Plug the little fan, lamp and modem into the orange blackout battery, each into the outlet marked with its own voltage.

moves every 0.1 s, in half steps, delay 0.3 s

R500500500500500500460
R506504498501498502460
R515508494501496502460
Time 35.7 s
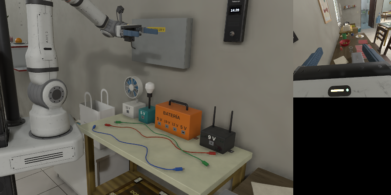C516 R500503508578508437437508423110e407458477

R524514490502490506460
R529518485504484509460
R530522478506476513460
R530526474507472517460
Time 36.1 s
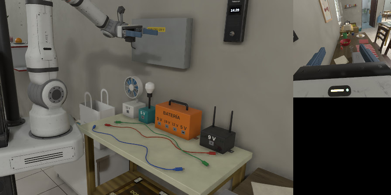C516 R502504508579509439438508422090e407458477

R527528473508468518462
R527528471508466518500
R524528470505466517500
R523528468503466516500
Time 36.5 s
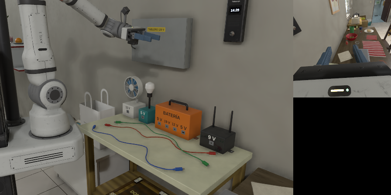C516 R509509503587521456454506411049e399459469

R524530470503466516500
R524530470502466514500
R524530470500466515500
R524532470499466518500
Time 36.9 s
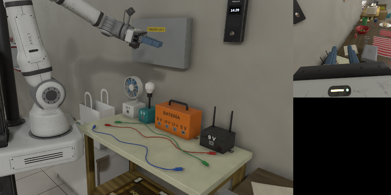C516 R515515497592532479476504403029e388461465

R523530473499466518500
R523530473499466518500
R523530473497468519500
R523530473494470522500
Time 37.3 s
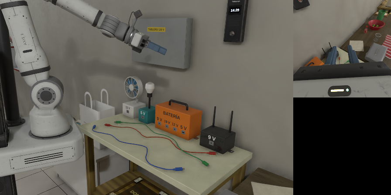C516 R519521491591541498496503400029e383461469

R524528474494472520500
R522528475494476520500
R519524479496482515500
R515522480496490511500
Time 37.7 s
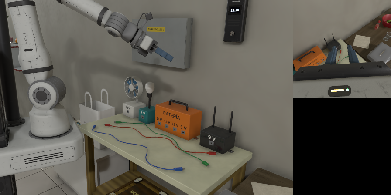C516 R524526486583553516518501402029e388460475

R510514487498496505500
hold
hold
R500500500
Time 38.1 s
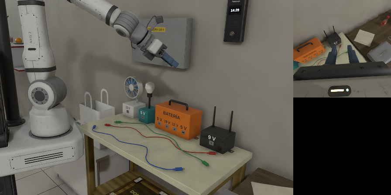C516 R528531482576561523529500404029e398459477

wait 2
R500504500
R500510500e500512500
R500520500e500524500
R500528500e498532501
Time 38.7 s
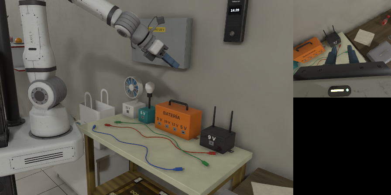C516 R528531482576561523529500404029e399458477

R500536500e500538500
R500544500e500544500
R500550500e502546499
R500556500e504544500
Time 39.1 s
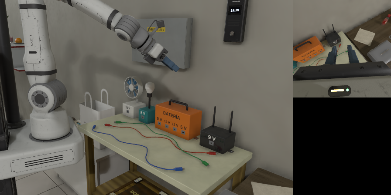C516 R528536482576561523529500404029e399464477

R500552500e504544500
R500548500e502544499
R500542500e500544500
R499540498e498544501
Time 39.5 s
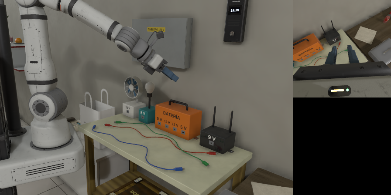C516 R528545482576561523529500404029e400471477

R499542498e500544500
R500542500e500544500
R500544500e500544500
R500546500e502544499
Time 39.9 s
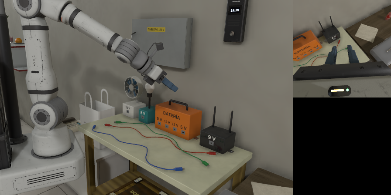C516 R528555482576561523529500404029e400480477

R500544500e500544500
R500542500e500544500
R500540500e498544501
R500544500e500544500
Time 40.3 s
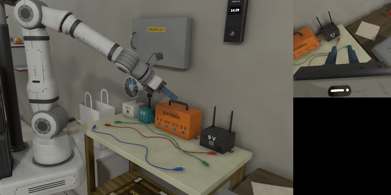C516 R528565481576561523529500404029e400491477

R500544500e500544500
R500544500e500544500
R500544500e500544500
R500544500e500544500
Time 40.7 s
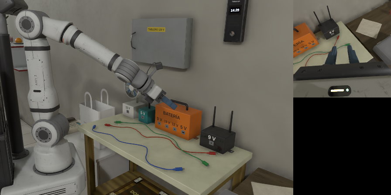C516 R528574481576561523529500404029e400500477

R500544500e500544500
R500542500e498544501
R500542500e498544501
R500542500e500544500
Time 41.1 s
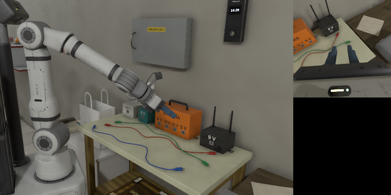C516 R528581482576561523529500404029e400507477

R500542500e500544500
R500544500e500544500
R500546500e500544500
R500544500e500544500
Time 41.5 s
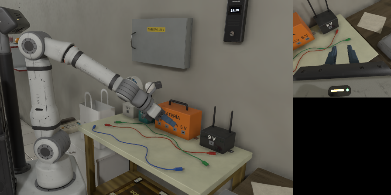C516 R528591482576561523529500404029e400518477

R500542500e500544500
R500542500e500544500
R500544500e500544500
R500540500e498544501
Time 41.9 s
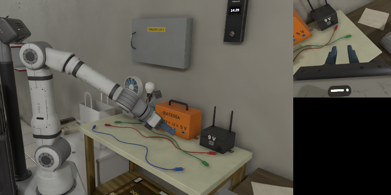C516 R528599482576561523529500404029e400525477

R500532500e494544501
R500522500e494534501
R500514500e498520501
hold
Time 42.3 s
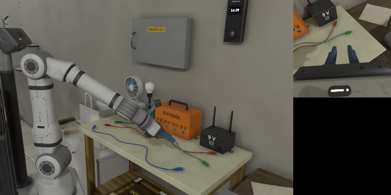C516 R528608482576561523529500404029e400534477

hold
hold
R509504505
R521508513500502500500
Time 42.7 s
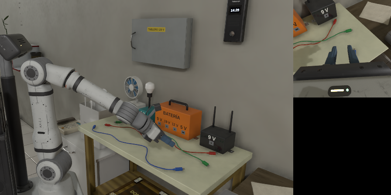C516 R528611482576561523529500404029e399538477

R542510526500506496500
R557510536503510492500
R568508542502514490500
R568506542502518490500
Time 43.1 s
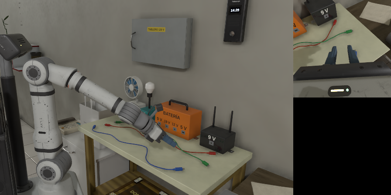C516 R532612484577561522527500404029e403538476

R563502540501518493500
R557500536502516495500
R556500534500514496500
R556502534500516496500
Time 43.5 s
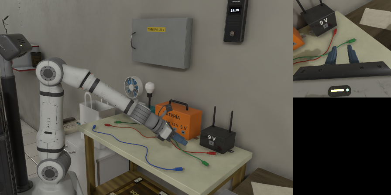C516 R545614492582556514516500401029e416539477

R564506538499518498500
R568512542500520500500
R566524541500518504500
R556534534500516504500
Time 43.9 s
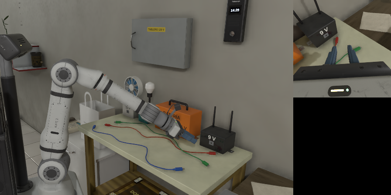C516 R555615498584554506506500400029e424540479

R535534520500510504500
R517530510500504504500
R503514503501502502500
hold
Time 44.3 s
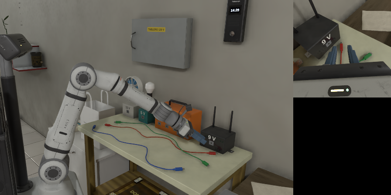C516 R568621506582557495494500400029e442545486

R500500500
hold
hold
R511502500
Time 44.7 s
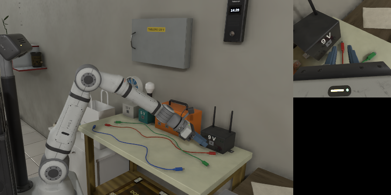C516 R569623507582557494493500400029e443546486

R523504497
R538516497
R544526496
R536540497
